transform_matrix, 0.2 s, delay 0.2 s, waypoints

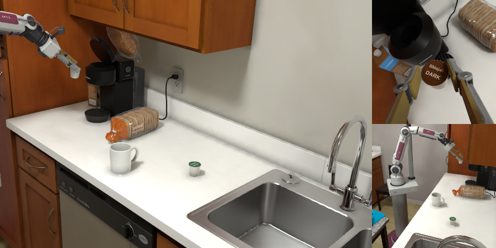R 310 586 287, 49 56 -67, 54 -80 -26, 46. Camera 993 -1252 819, -9 92 -38, 99 12 6
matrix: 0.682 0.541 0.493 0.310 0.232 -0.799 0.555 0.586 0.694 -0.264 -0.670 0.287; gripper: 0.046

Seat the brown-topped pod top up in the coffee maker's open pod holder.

matrix: 0.355 0.756 0.549 0.307 0.391 -0.654 0.648 0.626 0.849 -0.016 -0.528 0.343; gripper: 0.043
